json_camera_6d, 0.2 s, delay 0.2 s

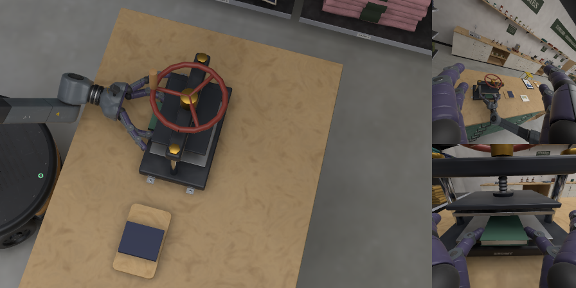R -162 -87 2104, 96 29 4, -25 89 -39, 151, tips 22 -120 156, 22 122 155, -22 52 176, -22 -52 176. L -412 -646 1658, 75 66 -4, -48 51 -71, 151, tips 22 88 176, 22 -88 176, -22 -88 176, -22 88 176. Camera 1998, 7 -38 -92
{"right": {"position": [-0.162, -0.087, 2.104], "rotation": [0.144, -0.359, -0.922, -0.251, 0.888, -0.385], "gripper": 0.151, "thumb": [0.022, -0.120, 0.156], "index": [0.022, 0.122, 0.155], "middle": [-0.022, 0.052, 0.176], "ring": [-0.022, -0.052, 0.176]}, "left": {"position": [-0.412, -0.646, 1.658], "rotation": [0.450, -0.554, -0.700, -0.481, 0.510, -0.713], "gripper": 0.151, "thumb": [0.022, 0.088, 0.176], "index": [0.022, -0.088, 0.176], "middle": [-0.022, -0.088, 0.176], "ring": [-0.022, 0.088, 0.176]}}

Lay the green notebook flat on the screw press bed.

{"right": {"position": [-0.131, -0.076, 2.108], "rotation": [0.149, -0.357, -0.922, -0.250, 0.889, -0.385], "gripper": 0.151, "thumb": [0.022, -0.120, 0.156], "index": [0.022, 0.122, 0.155], "middle": [-0.022, 0.038, 0.175], "ring": [-0.022, -0.038, 0.175]}, "left": {"position": [-0.412, -0.646, 1.658], "rotation": [0.450, -0.555, -0.700, -0.481, 0.510, -0.713], "gripper": 0.151, "thumb": [0.022, 0.088, 0.176], "index": [0.022, -0.088, 0.176], "middle": [-0.022, -0.088, 0.176], "ring": [-0.022, 0.088, 0.176]}}
